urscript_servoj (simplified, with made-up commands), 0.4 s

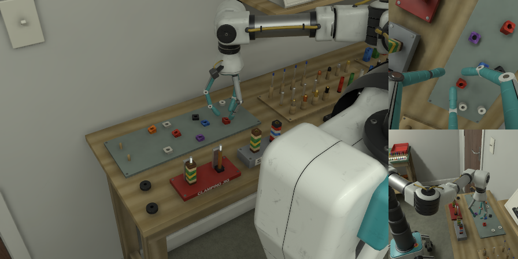R joints 73 58 -84 100 80 -84 52, 570 -356 72, -2 1 -100, 98 -19 -2, 35, tips 0 -24 199, 20 12 199, -21 12 199. Torso joints 418. Camera -102 308 748, 61 -49 -62, -63 -78 -1
servoj([1.2816, 1.0178, -1.4587, 1.7381, 1.4043, -1.4651, 0.9141])
rq_move(204)
set_thumb([0.000, -0.024, 0.199])
set_index([0.020, 0.012, 0.199])
set_middle([-0.021, 0.012, 0.199])
set_torso([0.418])

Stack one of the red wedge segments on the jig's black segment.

servoj([1.2638, 0.9712, -1.4560, 1.5637, 1.3897, -1.4245, 0.8034])
set_thumb([0.000, -0.023, 0.199])
set_index([0.021, 0.012, 0.200])
